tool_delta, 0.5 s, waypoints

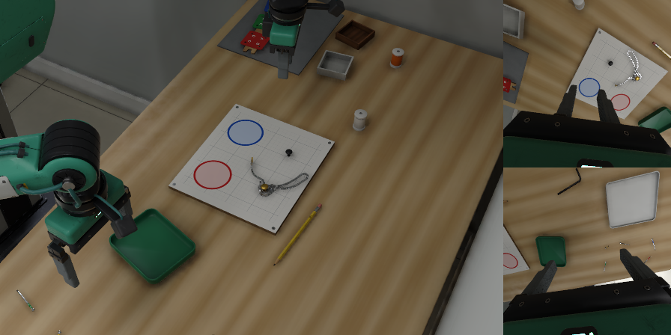R -228 846 575, 0 100 0, -55 0 -84, 110. L 65 902 1058, 0 100 1, -20 1 -98, 36. Camera 1090, 0 75 66, 100 0 0

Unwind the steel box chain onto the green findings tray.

R500558500500500500500 L524567540499500456500
